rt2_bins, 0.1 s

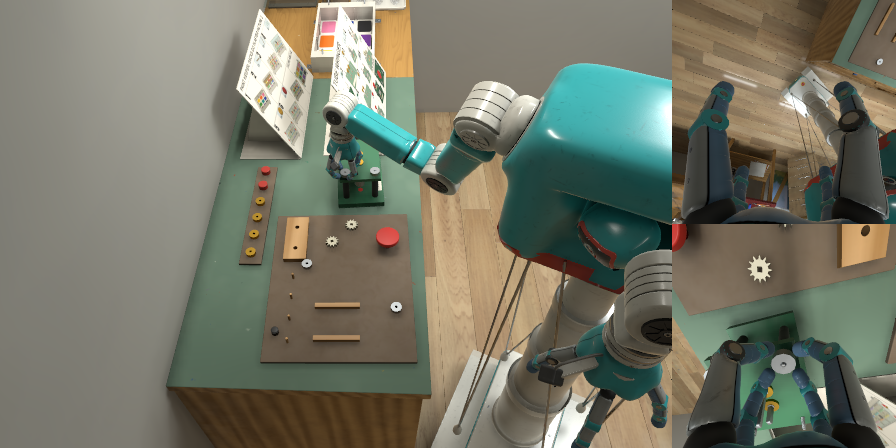R -114 -658 119, -1 0 -100, -50 -87 1, 32, tips 0 -23 122, 22 0 123, 0 23 122, -24 0 123. L 418 -7 507, 0 0 -100, 0 -100 0, 126, tips 0 73 123, 73 0 123, 0 -73 123, -73 0 123. Base. Camera 782 -120 1165, -53 -35 -77, -48 87 -6

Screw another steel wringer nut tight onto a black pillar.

0 128 128 128 129 128 162 181 128 128 128 128 128 128 128 128 128 128 128 128 128 128 128 128 128 128 0 128 128 128 128 128 128 128 128 128 128 128 128 128 128 128
